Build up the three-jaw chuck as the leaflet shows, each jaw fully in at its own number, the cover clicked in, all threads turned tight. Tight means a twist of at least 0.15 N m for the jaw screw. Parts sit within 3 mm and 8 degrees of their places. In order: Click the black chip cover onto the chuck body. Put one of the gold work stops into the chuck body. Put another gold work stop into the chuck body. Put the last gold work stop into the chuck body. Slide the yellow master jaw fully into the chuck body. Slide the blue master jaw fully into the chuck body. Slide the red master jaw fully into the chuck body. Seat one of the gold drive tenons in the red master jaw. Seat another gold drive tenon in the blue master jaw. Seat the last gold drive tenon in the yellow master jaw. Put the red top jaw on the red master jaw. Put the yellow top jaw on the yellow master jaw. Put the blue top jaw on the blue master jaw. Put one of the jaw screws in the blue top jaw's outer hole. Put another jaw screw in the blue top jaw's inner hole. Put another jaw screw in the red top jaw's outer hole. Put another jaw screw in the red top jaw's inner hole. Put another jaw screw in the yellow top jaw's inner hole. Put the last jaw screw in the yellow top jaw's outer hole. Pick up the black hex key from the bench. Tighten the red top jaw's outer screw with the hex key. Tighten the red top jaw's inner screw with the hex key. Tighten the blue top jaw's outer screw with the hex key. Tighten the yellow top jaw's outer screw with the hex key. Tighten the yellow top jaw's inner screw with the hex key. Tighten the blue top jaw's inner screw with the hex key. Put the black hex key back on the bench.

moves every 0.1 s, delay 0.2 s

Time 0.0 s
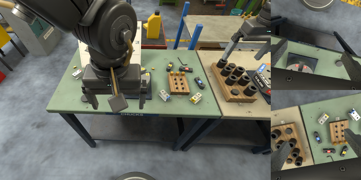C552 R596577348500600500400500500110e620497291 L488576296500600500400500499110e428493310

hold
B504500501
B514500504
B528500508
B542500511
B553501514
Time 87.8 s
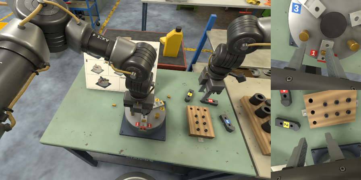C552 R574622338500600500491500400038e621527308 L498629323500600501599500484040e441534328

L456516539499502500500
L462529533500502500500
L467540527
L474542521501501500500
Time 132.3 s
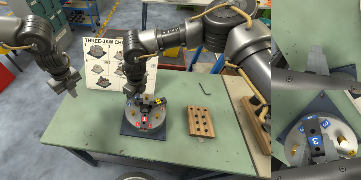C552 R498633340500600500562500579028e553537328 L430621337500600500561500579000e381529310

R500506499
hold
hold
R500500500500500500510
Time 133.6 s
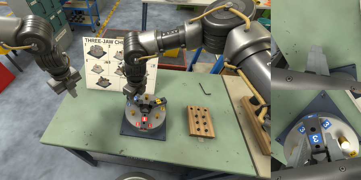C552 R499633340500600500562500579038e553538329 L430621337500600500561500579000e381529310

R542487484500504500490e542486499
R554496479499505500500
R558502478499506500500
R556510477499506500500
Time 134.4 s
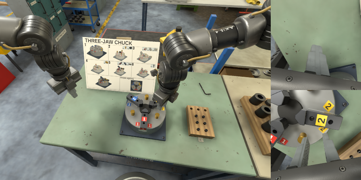C552 R534631326500600501571500570028e589535326 L430622337500600500561500579000e381529310

R554519478499505500500
R554520478500506500500
R553519478500505499500
R547518480500505499500
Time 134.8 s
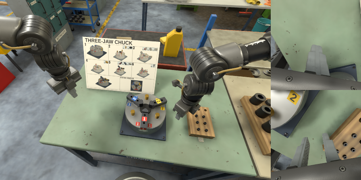C552 R552637319500600500575500566028e603539321 L430621337500600500561500579000e381529310

R539514484500504500500
R529510488500503500500
R521507491500502500500
R512504496
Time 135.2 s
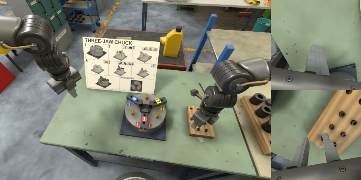C552 R569644312500600500579500561028e621545311 L430621337500600500561500579000e380529310

hold
hold
hold
hold
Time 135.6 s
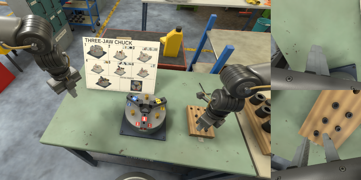C552 R574645310500600500580500560028e627547306 L430621337500600500561500579000e381529310

hold
R500505500
R501510500e498505503
R501513500
R501513500
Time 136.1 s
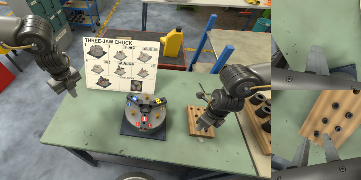C552 R574646310500600500580500560028e627548306 L430621337500600500561500579000e381529310

R501514500
R500512500
R500508500
hold
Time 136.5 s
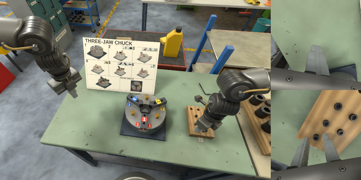C552 R574652310500600500580500560028e626552307 L430622337500600500561500579000e381529310

hold
R500499500500500500472
hold
hold
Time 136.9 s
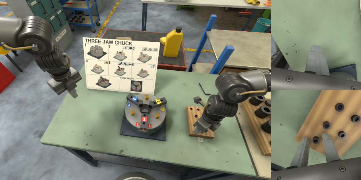C552 R574654310500600500580500560028e626553307 L430622337500600500561500579000e381529310

hold
hold
hold
R500494500 L497500500
R500487500 L494500500
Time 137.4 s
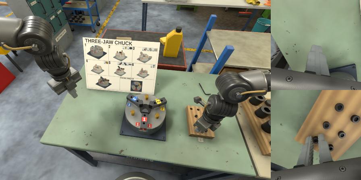C552 R574653310500600500580500560012e626553307 L430622337500600500561500579000e381529310

R498477500 L492500499
R494471501 L491500499
R480470508500498500500 L491500499
R465473515500496500500e467478524 L492500500
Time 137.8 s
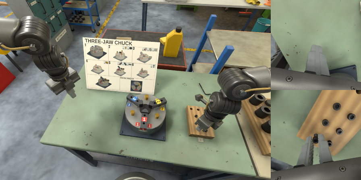C552 R573646311500600500580500560012e626547307 L427622336500600500561500579000e379530309

R454476520499495500500e455477530
R449476522499496500500e451478529 L497500501
R449476521500496500500e451479525
R450475521501495500500e451479521
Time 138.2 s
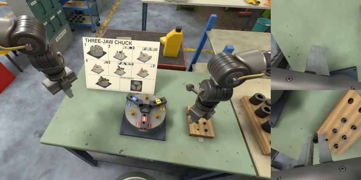C552 R558635317500600500577500564012e612538316 L425621336500600500561500579000e377529307

R451476520501495500500
R450476521500495500500
R448476522500495500500
R448478522500495500500
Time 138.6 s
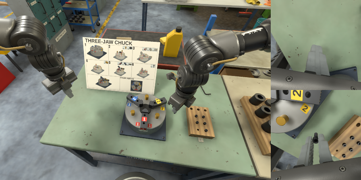C552 R538626325500600500573500569012e593531324 L425622337500600500561500579000e377530308

R448483522500495500500
R447488522500495501500
R446494522500495501500e447496504
R447500522501495501500
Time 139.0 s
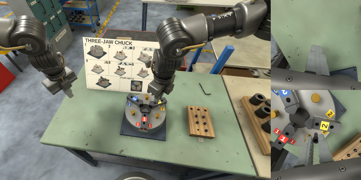C552 R521620333501600500568500573012e579527326 L425622337500600500561500579000e377530307

R452505520501496500500
R460508517501497500500
R471509513501498500500
R480507509501498500500
